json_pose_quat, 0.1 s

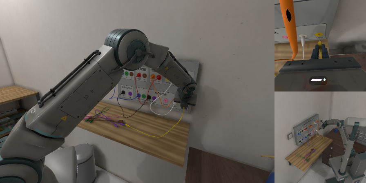R 766 168 156, 48 38 -79, 61 -79 -1, 10. Base. Camera 212 -313 487, 42 84 -34, 90 -44 2
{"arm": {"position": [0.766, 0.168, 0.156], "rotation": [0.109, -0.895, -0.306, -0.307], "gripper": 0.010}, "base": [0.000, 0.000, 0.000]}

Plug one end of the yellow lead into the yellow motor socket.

{"arm": {"position": [0.773, 0.175, 0.157], "rotation": [0.109, -0.894, -0.306, -0.307], "gripper": 0.000}}
